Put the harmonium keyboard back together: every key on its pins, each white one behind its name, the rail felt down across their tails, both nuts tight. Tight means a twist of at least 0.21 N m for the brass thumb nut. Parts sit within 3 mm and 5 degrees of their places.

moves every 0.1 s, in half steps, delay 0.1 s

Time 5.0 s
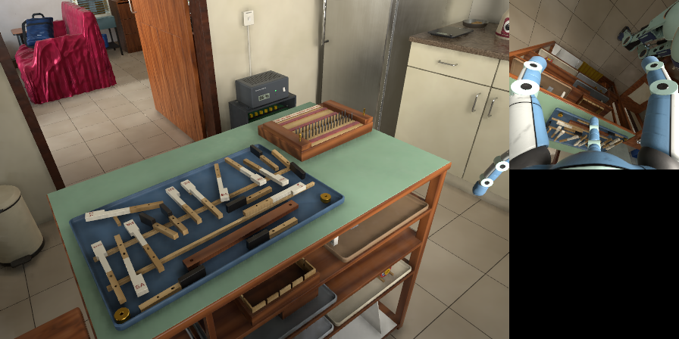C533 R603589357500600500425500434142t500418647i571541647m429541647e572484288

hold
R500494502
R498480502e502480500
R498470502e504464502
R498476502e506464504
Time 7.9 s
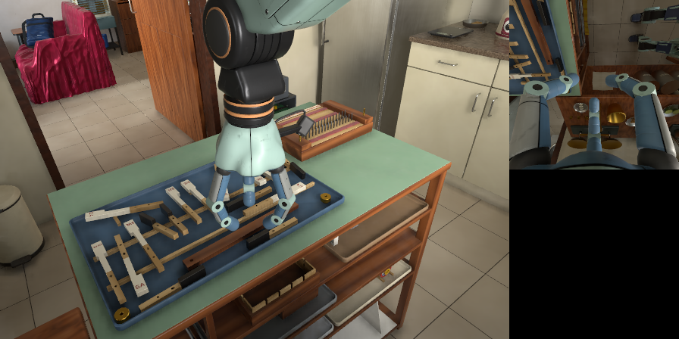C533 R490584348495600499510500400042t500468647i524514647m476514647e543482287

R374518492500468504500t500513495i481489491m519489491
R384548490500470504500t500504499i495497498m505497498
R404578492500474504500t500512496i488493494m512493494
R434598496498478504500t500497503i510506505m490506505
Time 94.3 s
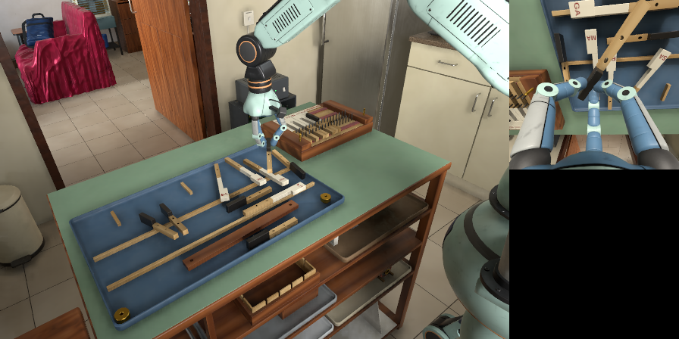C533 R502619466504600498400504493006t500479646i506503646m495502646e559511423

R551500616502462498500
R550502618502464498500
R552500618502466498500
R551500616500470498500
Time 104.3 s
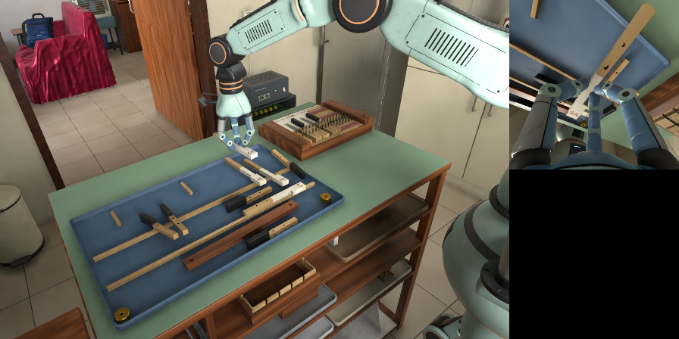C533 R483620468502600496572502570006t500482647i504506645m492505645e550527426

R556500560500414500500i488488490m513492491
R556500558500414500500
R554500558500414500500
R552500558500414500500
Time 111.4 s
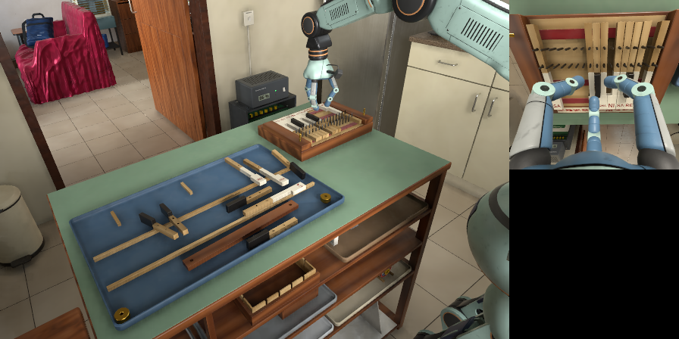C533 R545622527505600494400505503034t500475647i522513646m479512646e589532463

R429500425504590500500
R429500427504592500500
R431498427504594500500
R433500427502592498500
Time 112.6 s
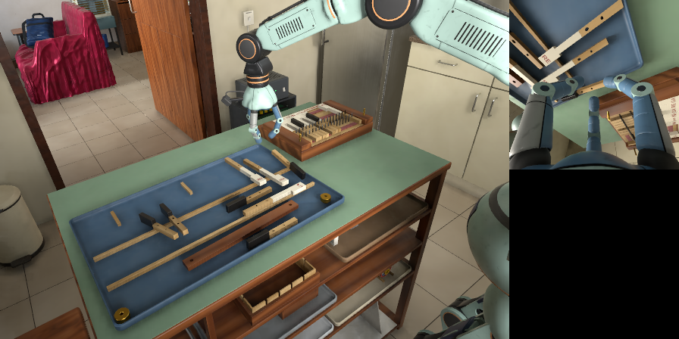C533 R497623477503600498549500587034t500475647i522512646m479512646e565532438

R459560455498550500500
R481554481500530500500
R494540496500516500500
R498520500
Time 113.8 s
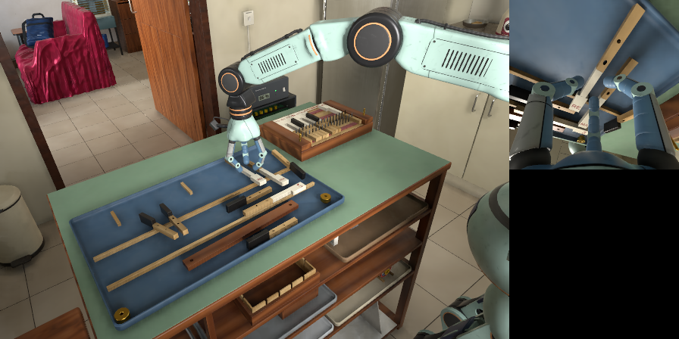C533 R487639467504600495580500559034t500475647i522512646m479512646e558547434

R500516500
hold
hold
hold
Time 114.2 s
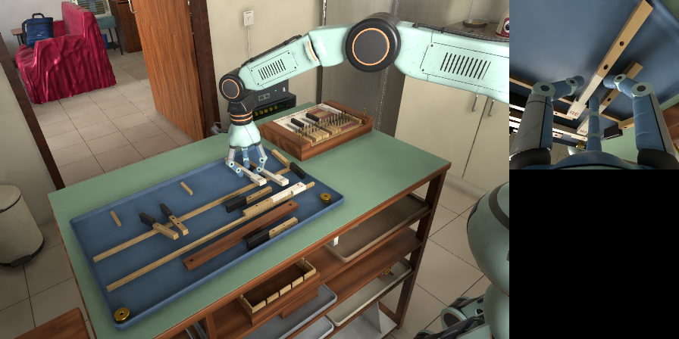C533 R487643467504600495580500559034t500475647i522512646m479512646e558549434

Rt500505500i496498500m504498500
hold
Rt500505500m504498500
Rt500505500i496498500m504498500
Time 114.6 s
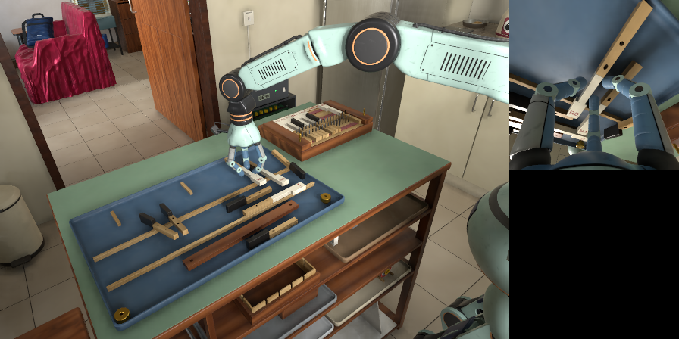C533 R487643467504600495580500559027t500479647i519511646m481511646e558549434

Rt500505500i496498500m504498500
Rt500505500m504498500
Rt500501500i496498500m504497500
Ri501500500m504497500
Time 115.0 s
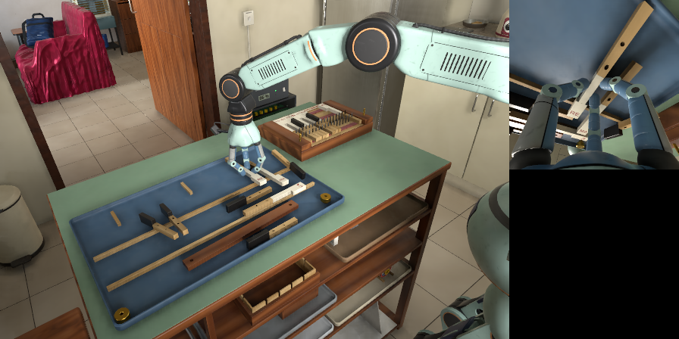C533 R487643467504600495580500559019t500483647i515509647m485509647e558549434

Ri501500500m505497500
Rm505496500
Rt500504498i496497498m504497497
Rt500510496i489493495m509493494
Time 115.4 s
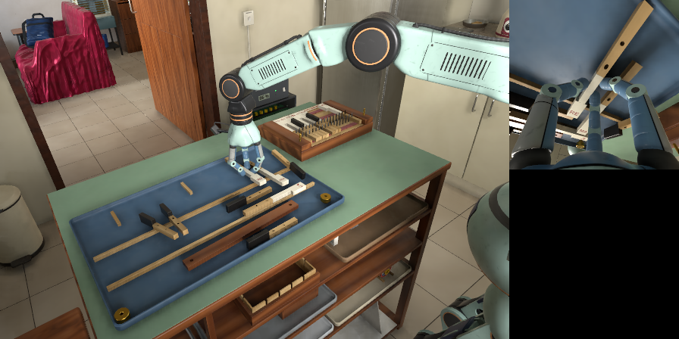C533 R487643467504600495580500559017t500482647i516509647m489508648e558549434

Rt500515493i483490491m514490490
Rt500516492m513489491
R500492500t500517492i492491495m509489493
R500476500t500515493i490491493m511490492
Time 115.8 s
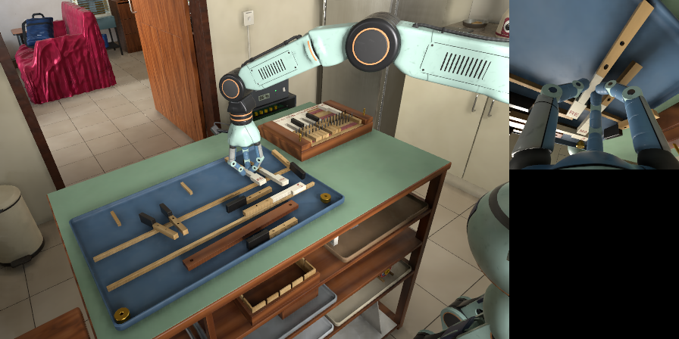C533 R487643467504600495580500559007t500484647i507507643m495507644e558549434

R504454502500498500500
R509434509500496500500
R526424528500478500500
R551426553498452502500
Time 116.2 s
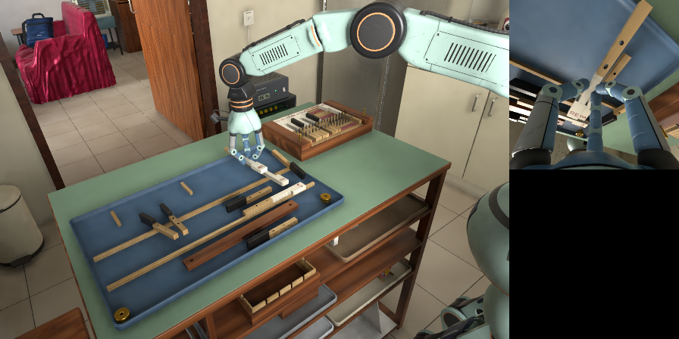C533 R488631468503600496578500562007t500484647i507507644m495507644e559542434

R568444571498430502500
R573470577500420502500
R571490577500416500500
R567498573500414500500
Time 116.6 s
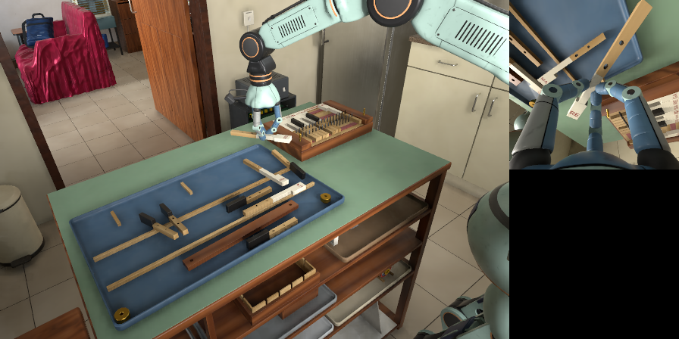C533 R503622483503600497536501593007t500484647i507507644m495507644e568529440

R564500568498414500500
R562500564498414500500
R558500562498414500500
R558500562498414500500
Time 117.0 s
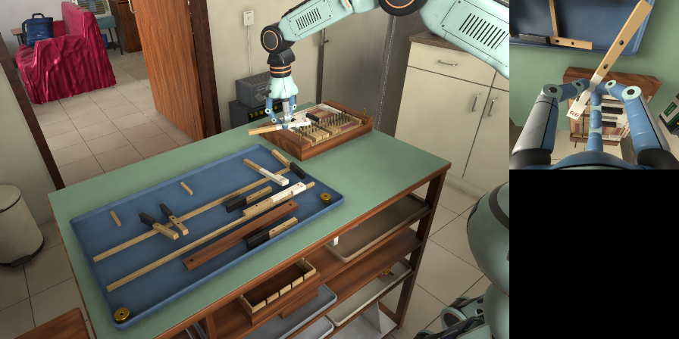C533 R517622498504600498474503597007t500484647i507507644m495507644e575526447

R558500562498414500500
R556500562498414500500
R558500562498414500500
R558500562498416500500
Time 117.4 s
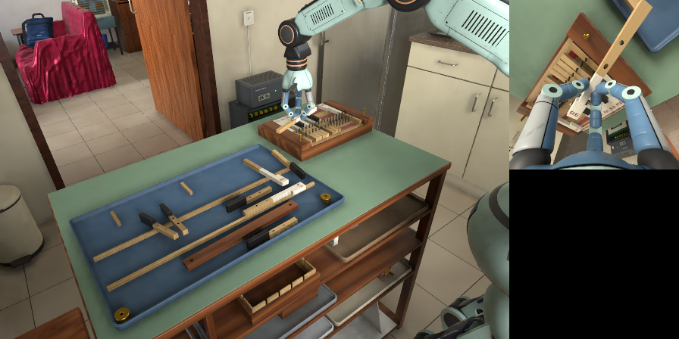C533 R529622511504600500421504561007t500484647i507507644m495507644e581526453

R560500564498414498500
R564500568498412498500
R569502573500414498500
R573502577500416498500
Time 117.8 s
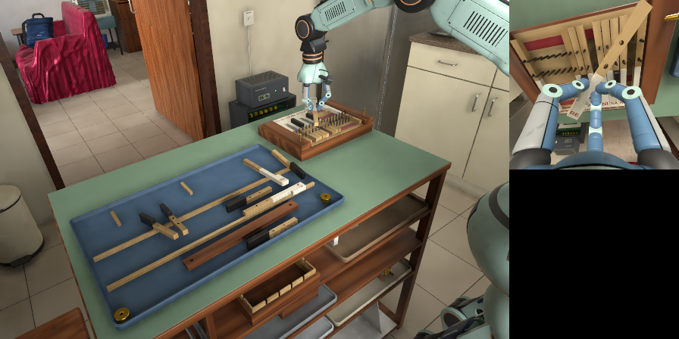C533 R543622526505600501400505502007t500484647i507507644m495507644e588527459

R571506575500422498500
R564514566500438498500
R545520547500456498500
R523528524500472498500
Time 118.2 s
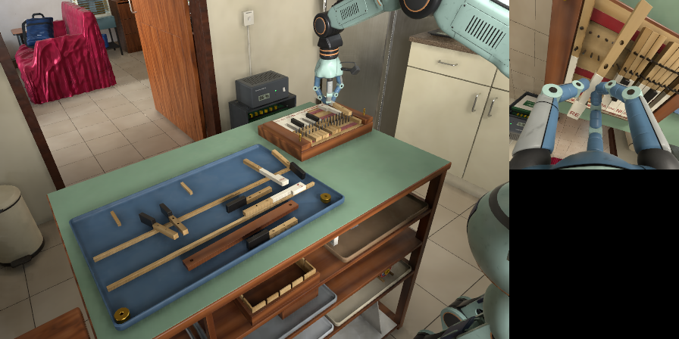C533 R558624541505600503412506452007t500484647i507507644m495507644e595532467

R505522508502486498500
R502510502
hold
hold
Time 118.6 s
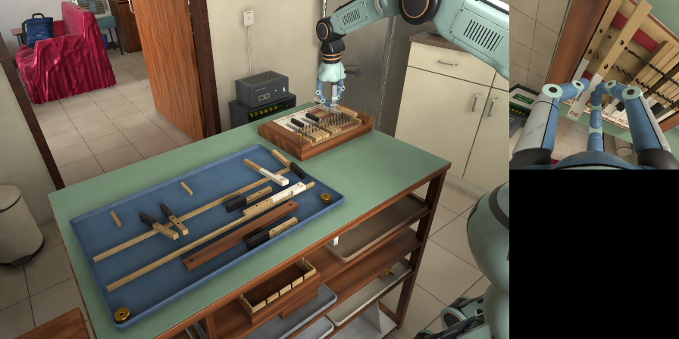C533 R559627543505600504418507444007t500484647i507507644m495507644e596536469

hold
R494502500500498498500
R492504499
R494508500m510489492
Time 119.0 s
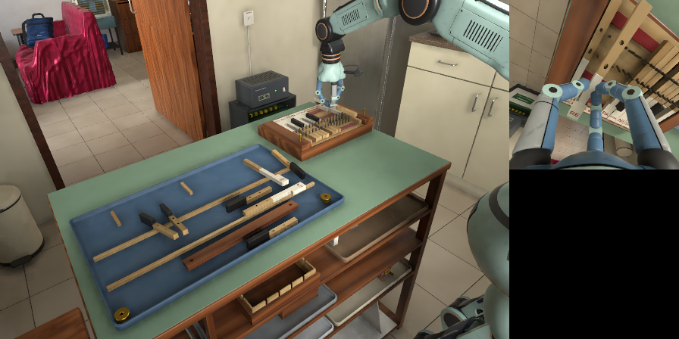C533 R559628543506600504418507443007t500484647i507507644m495507644e596536469

R498510500
R500514500
R500514500
R500516500498500498500
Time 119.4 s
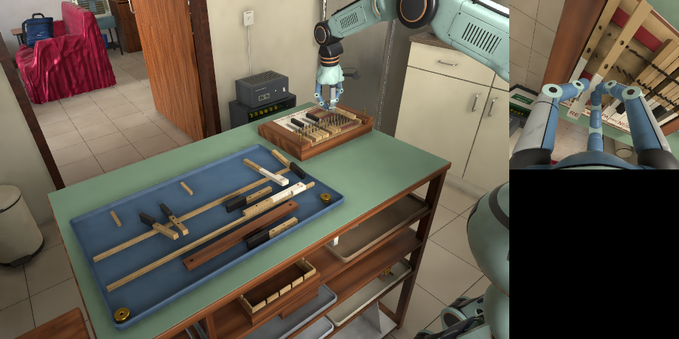C533 R558630543506600504418507443007t500484647i507507644m495507644e595538469

R500518500
R500518500
R500514500
R502508500500502500500
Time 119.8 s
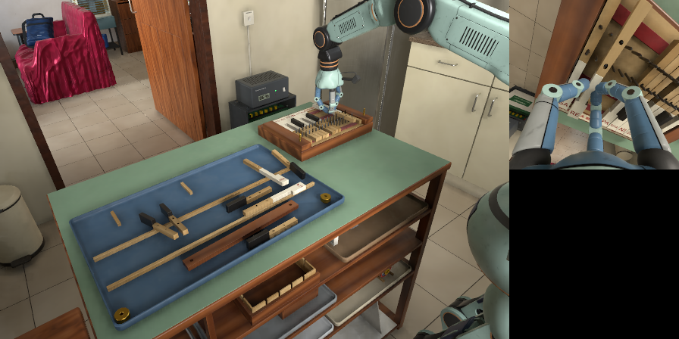C533 R558634543507600503418508443007t500484647i507507644m495507644e595541470

R502502502500504500500
hold
R500500500500502500500
R500500500
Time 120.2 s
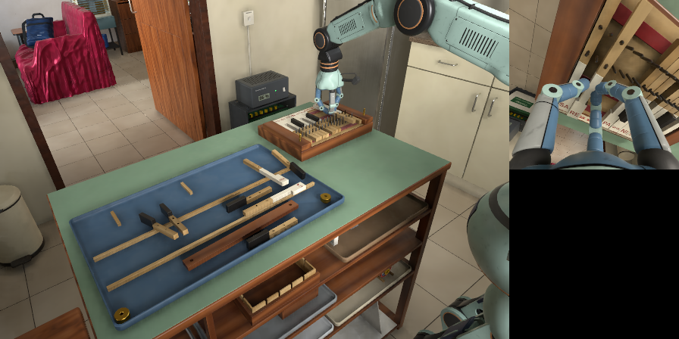C533 R559634543507600503417508445007t500484647i507507644m495507644e595542470

hold
Rt500512494i493493495m507492494
Rt500504498i497498498m502497498
R500498500t500499500i501501500m499501500
R500496500t500497500i503502500m497502500
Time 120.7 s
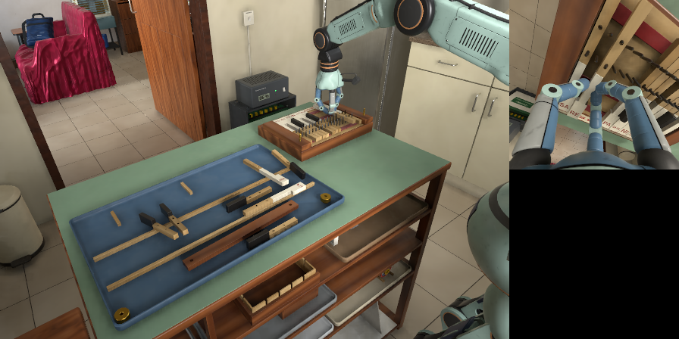C533 R559634543507600503417508445008t500483647i507507644m494507644e595542470

R500492500t500495500i505502500m496502500
R500480500500502500500t500492499i509503501m487505501
R498466494500510500500t500495500i509503503m488504502
R488452471498530500500t500498500i508503503m490503502
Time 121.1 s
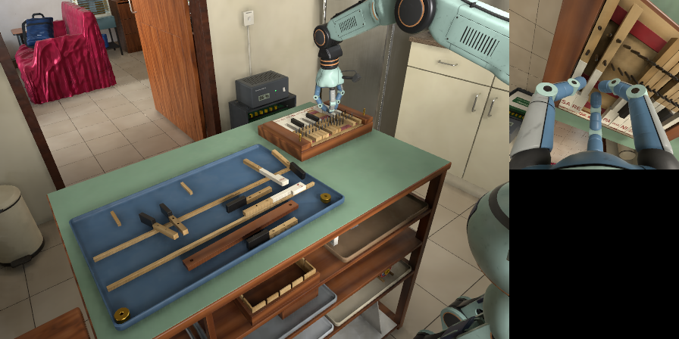C533 R559631543507600503416508446022t500476647i514510644m487510645e595541470

R476450444496552500500
R467462424496572502500t500501500i503501501
R464478413496584502500
R463492415494588502500
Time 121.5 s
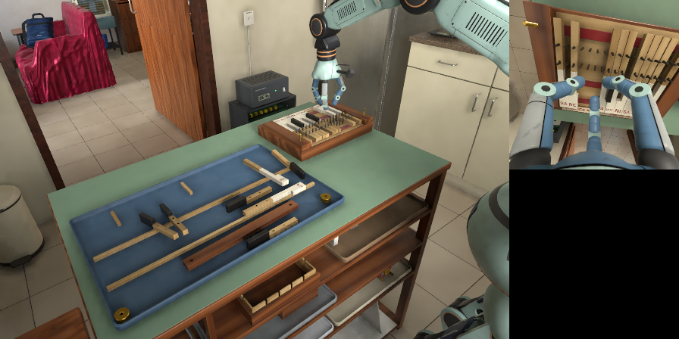C533 R553622530506600498401506486031t500476647i520512647m480512646e593529464

R465498422494588504500i501500500
R469500426496588504500
R471500428496588504500
R471500430496588506500
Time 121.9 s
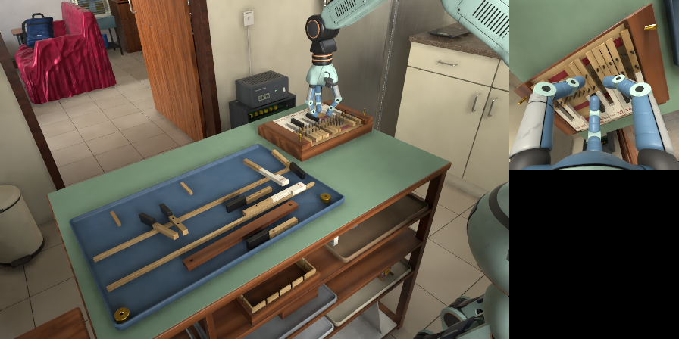C533 R546622513501600493413505549032t500476647i521512647m480512646e591519457

R471500430496588506500
R471498430498588506500
R471500430500588504500
R471500428500588504500
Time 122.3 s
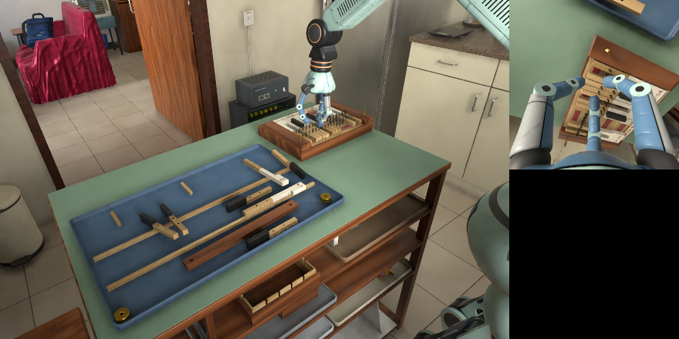C533 R539621498492599494461503592032t500476647i521512647m480512646e591511449

R471500426500588506500
R469500426502586504500
R467502422502588504500
R463512415504588504500
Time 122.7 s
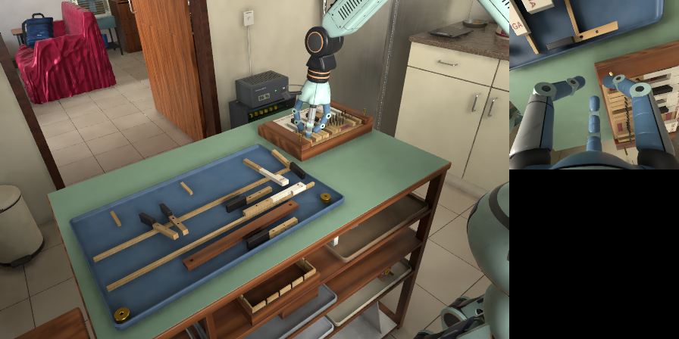C533 R532622482487599502526501597032t500476647i521512647m480512646e590503440

R464522413504584502500
R469540428502574502500
R479552451502556502500
R490548475502536500500
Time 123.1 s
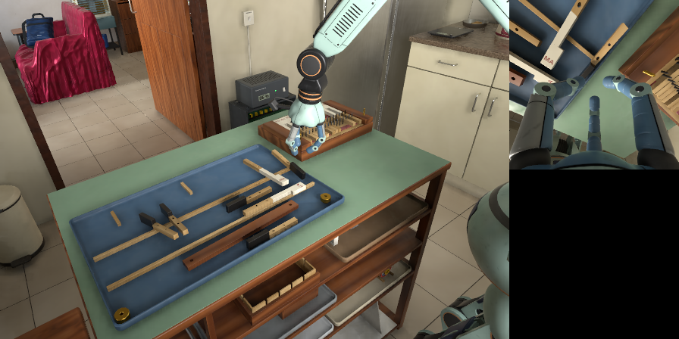C533 R525628466489599511574500567032t500476647i521512647m480512646e584501430

R497534492500518500500
R500518500
R500506500500502502500
hold
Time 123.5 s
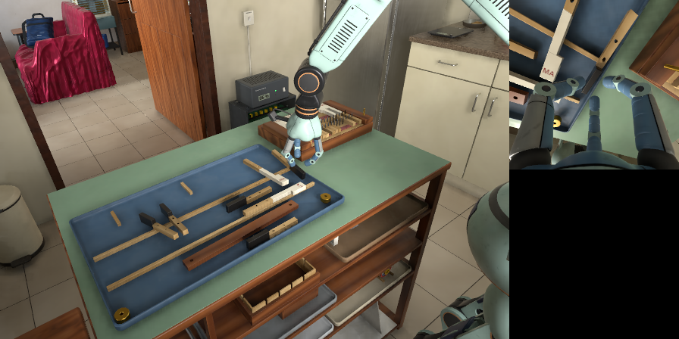C533 R524634464491599513582500558032t500476647i521512647m480512646e579506430

hold
R498508504500500498500
R496518504
R496524504
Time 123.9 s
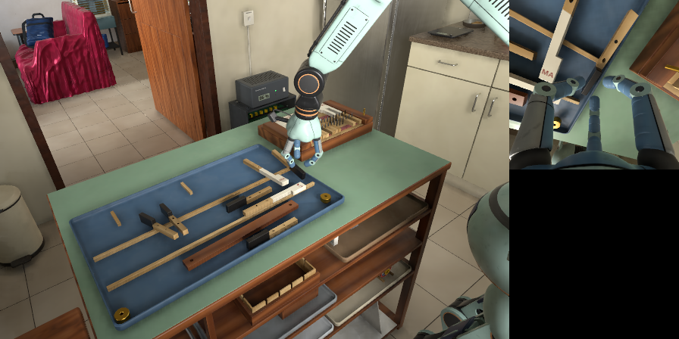C533 R524636464491599513582500557032t500476647i521512647m480512646e579506430

R498524502
R500520500
R500514500
hold
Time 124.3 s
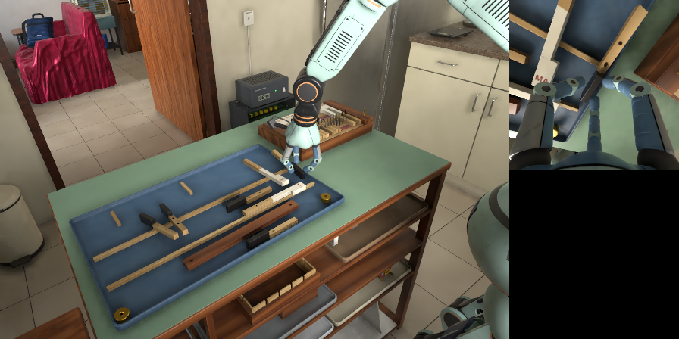C533 R523640464491599513582500557032t500476647i521512647m480512646e576510432

hold
hold
Rt500505500i495497500m503497501
hold
Rt500505500m504497500
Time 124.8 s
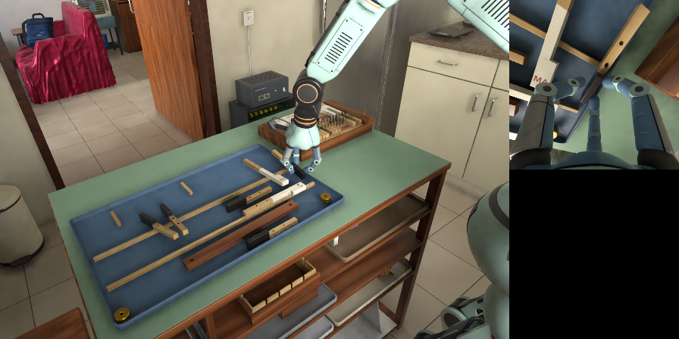C533 R523641464491599513582500557028t500478647i519511647m481511647e576510432

Rt500505500i495497500m505497500
Rt500505500i495497500m505497500
Rt500506500i495497500m505497500
Rt500500499i499499499m505497499
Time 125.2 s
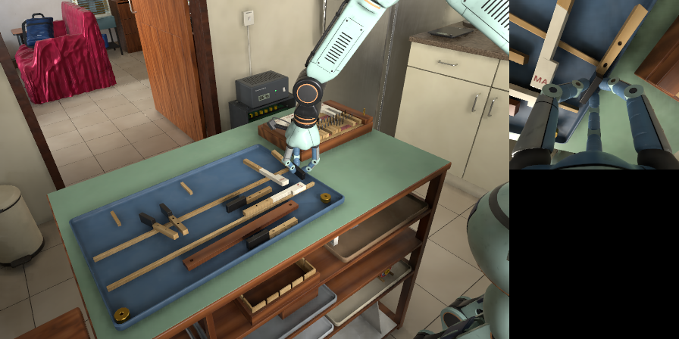C533 R523641464491599513582500557017t500483647i514508647m486509647e576510432

Rt500500499m506496499
Rm506496499
Rt500505498i496497498m503497498
Rt500511496i489493495m507495495
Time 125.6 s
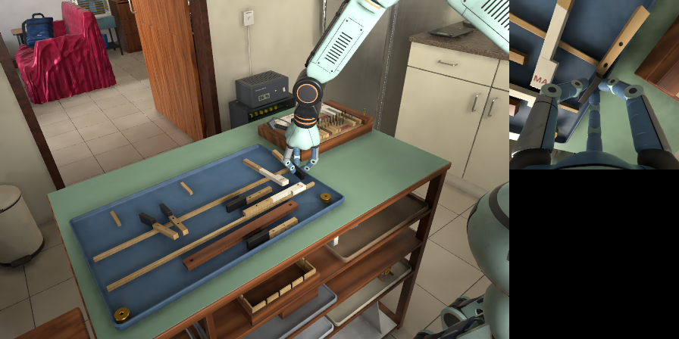C533 R523641464491599513582500557014t500482647i513508646m491507647e576510432

Rt500516492i483489490m513491490
R500492500t500517492m514489490
R500474500t500515492i488490491m513490490
R502450506498494500500t500515493
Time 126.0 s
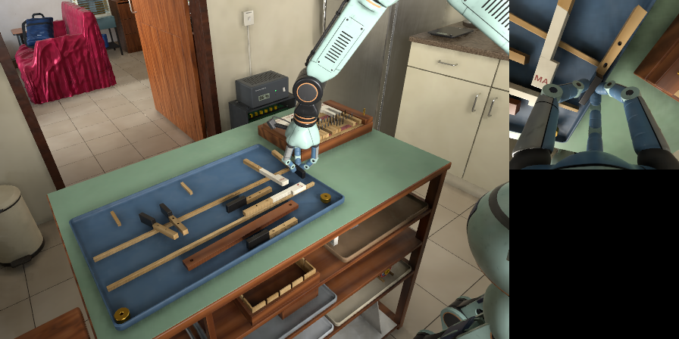C533 R523639464491599513582500557006t500484646i506507644m494507645e576510432

R507426516498482500500m512490491
R518420537498462498500
R532428566496434498500
R539450585496416498500
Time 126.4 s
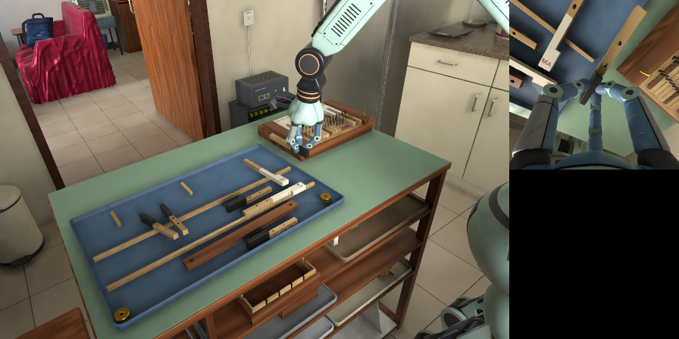C533 R526624470489599510568500573006t500484647i506506644m494507644e584502431

R540474589496408498500
R539490585496408496500
R537498581498408496500
R535500576498406496500
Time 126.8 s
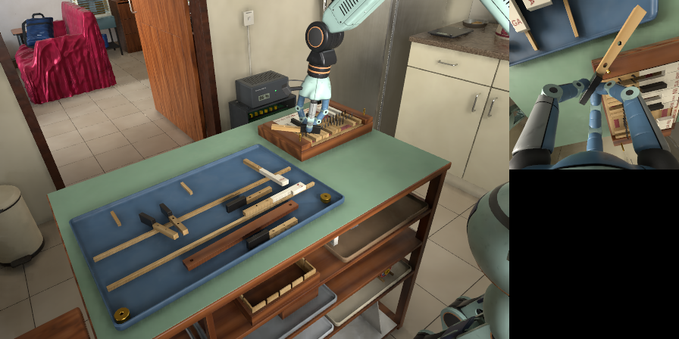C533 R535619488488599499508502600006t500484647i506506644m494507644e591502440

R533500572500408496500
R531500572500410496500
R531500572500410494500
R533502572502408494500
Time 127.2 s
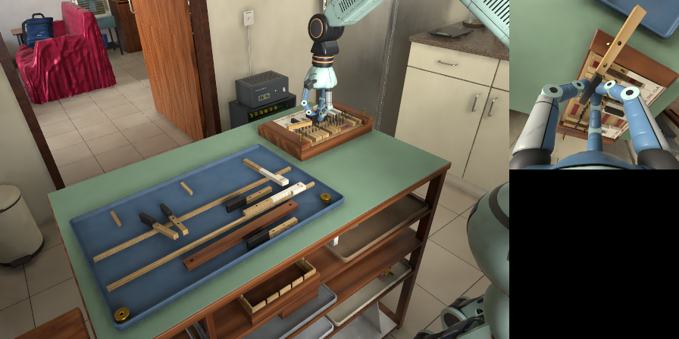C533 R542619504494600492443503582006t500484647i506506644m494507644e592510450

R531502570502410496500
R533500572504410496500
R535500574504408496500
R537500579504408498500
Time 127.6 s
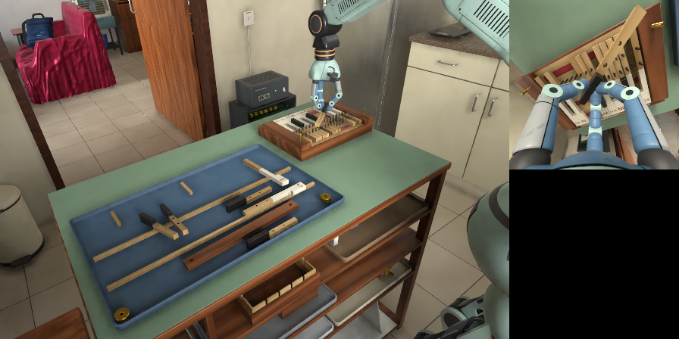C533 R550619520503600493404505528006t500484647i506506644m494507644e593519458

R539502585504410498500
R539508585506416498500
R539514585506426498500
R530520564504444500500
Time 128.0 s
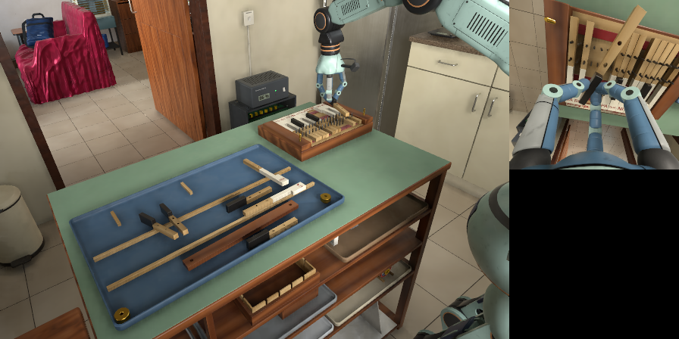C533 R558620538507600499407506465006t500484647i506506644m494507644e595530466

R518526535502462500500
R507522512502480500500
R500512502
hold
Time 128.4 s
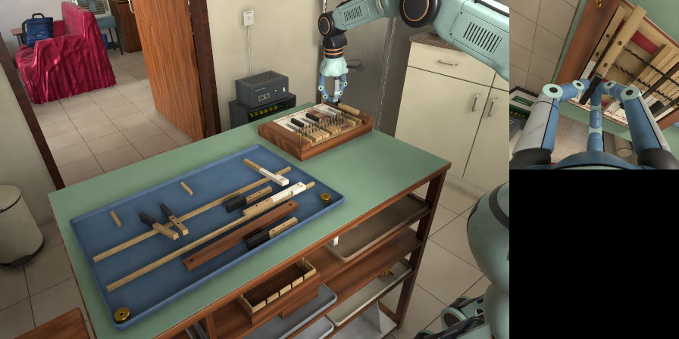C533 R562625545506600501418506443006t500484647i506506644m494507644e597538470

hold
R500500500
R500504500502500498500
R500510500502502494500
R500514500503502492500
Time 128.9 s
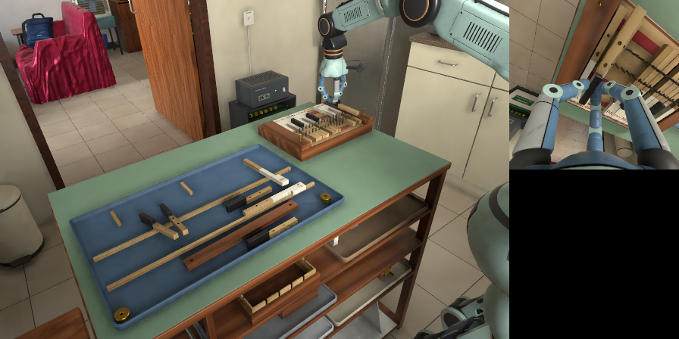C533 R562625545507600502418507443006t500484647i506506644m494507644e597538470

R500518500
R500520500
R502522500
R500522500
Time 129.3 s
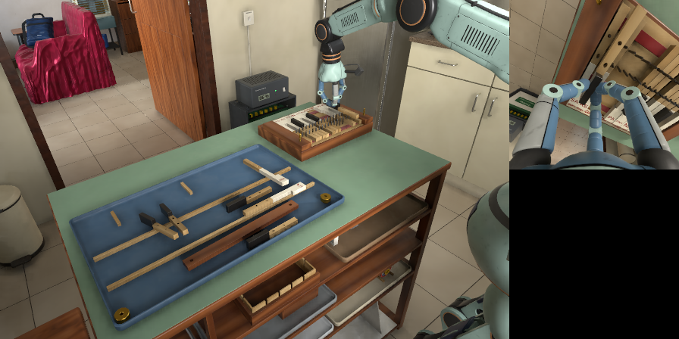C533 R562629545510599503418510444006t500484647i506506644m494507644e596540470

R500520500
R500514500
hold
hold
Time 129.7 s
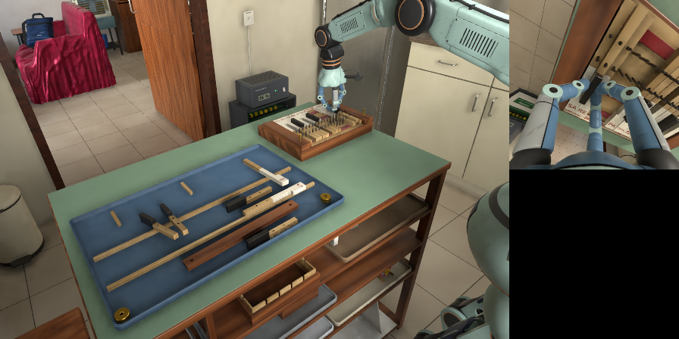C533 R562633545510599503418510444006t500484647i506507644m494507644e595542471

hold
Rt500508497i494495496m506495496
R500498500t500499500i499500500m501500500
R500496500t500498500i502501500m498501500
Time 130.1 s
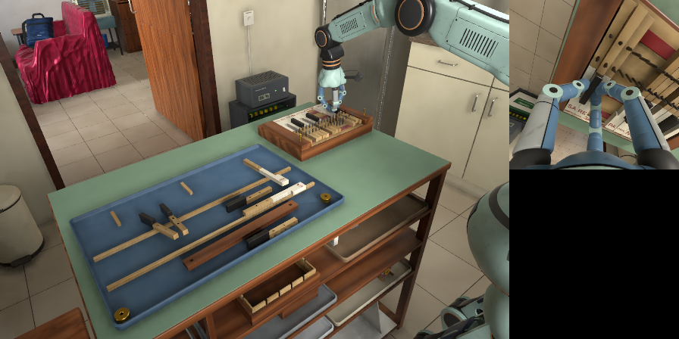C533 R562633545510599503418510444006t500484647i506507644m494507644e595542471

R500494500t500496499i504502500m496502500
R500480500500502500500t500491499i510505500m489505500
R494464494500508500500t500491499i512505501m488505501
R476454470500526502500t500496500i510504502m489504502
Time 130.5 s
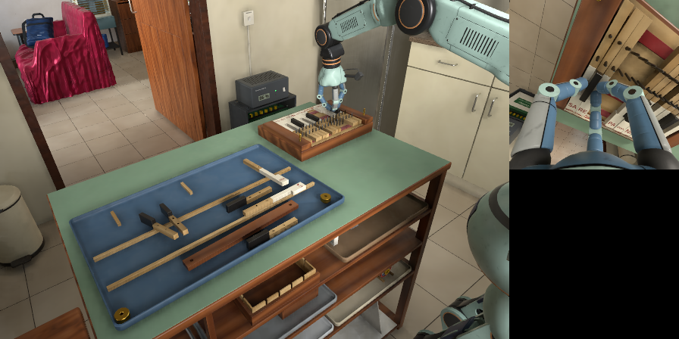C533 R562631545510599503417510445016t500479647i510509644m490509645e596541470

R458456441500548502500i507502502
R441470420502568502500m496501501
R434484411502582504500
R434494409502588504500
